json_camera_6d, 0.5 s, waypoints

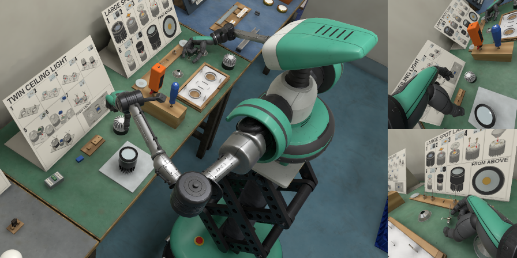R -22 -323 2042, -48 88 0, -88 -48 1, 23, tips 16 19 124, 15 71 125, 6 43 73, -10 41 66, -22 39 60. L -236 -45 1498, -19 61 77, 32 78 -54, 83, tips 15 2 125, 24 -95 125, 7 -96 125, -10 -41 66, -21 -39 59. Base. Camera 1384, 18 -62 -77
{"right": {"position": [-0.022, -0.323, 2.042], "rotation": [-0.008, -0.006, -1.000, -0.876, -0.482, 0.010], "gripper": 0.023, "thumb": [0.016, 0.019, 0.124], "index": [0.015, 0.071, 0.125], "middle": [0.006, 0.043, 0.073], "ring": [-0.010, 0.041, 0.066], "little": [-0.022, 0.039, 0.060]}, "left": {"position": [-0.236, -0.045, 1.498], "rotation": [0.929, -0.144, 0.340, 0.319, 0.778, -0.542], "gripper": 0.083, "thumb": [0.015, 0.002, 0.125], "index": [0.024, -0.095, 0.125], "middle": [0.007, -0.096, 0.125], "ring": [-0.010, -0.041, 0.066], "little": [-0.021, -0.039, 0.059]}, "base": [0.000, 0.000, 0.000]}

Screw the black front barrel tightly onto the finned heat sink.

{"right": {"position": [-0.018, -0.328, 2.041], "rotation": [-0.008, -0.005, -1.000, -0.877, -0.481, 0.009], "gripper": 0.025, "thumb": [0.011, 0.017, 0.124], "index": [0.015, 0.071, 0.125], "middle": [0.006, 0.043, 0.074], "ring": [-0.010, 0.040, 0.066], "little": [-0.021, 0.039, 0.060]}, "left": {"position": [-0.236, -0.045, 1.498], "rotation": [0.929, -0.143, 0.340, 0.319, 0.778, -0.542], "gripper": 0.083, "thumb": [0.015, 0.002, 0.125], "index": [0.024, -0.096, 0.125], "middle": [0.007, -0.096, 0.125], "ring": [-0.010, -0.040, 0.066], "little": [-0.022, -0.040, 0.059]}, "base": [0.000, 0.000, 0.000]}
